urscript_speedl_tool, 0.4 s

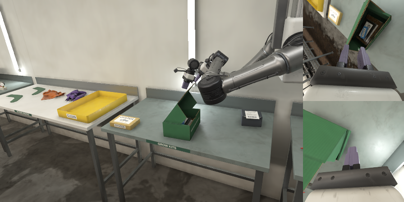R 199 467 1422, -37 93 -2, -12 -2 99, 0. L 251 360 1187, -57 76 33, 78 62 -9, 26. Base. Camera 710, -3 36 93, 100 9 0

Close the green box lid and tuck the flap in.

speedl(in_tool([0.079, -0.009, 0.032, 0.30, -0.16, -0.50]), a=5) # right
rq_move(255) # right
speedl(in_tool([0.023, -0.026, 0.077, -0.15, -0.12, 0.57]), a=5) # left
rq_move(183) # left
set_base([0.000, 0.000, 0.000])
